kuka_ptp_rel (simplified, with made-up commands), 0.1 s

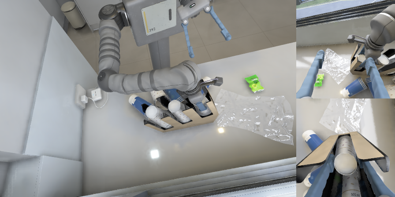R joints 83 18 -67 85 -128 111 -54, 570 22 208, 3 33 -94, 99 -13 -1, 55. L joints 130 24 -88 124 -145 127 32, 474 65 436, 79 14 -60, -12 -92 -37, 110. Camera 825 -194 866, -47 0 -88, 28 95 -16

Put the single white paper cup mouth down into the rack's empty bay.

R: PTP_REL {A1 -0.08, A2 0.02, A3 -0.03, A4 0.05, A5 -0.02, A6 -0.06, A7 0.04}
R: GRIP(54.3)
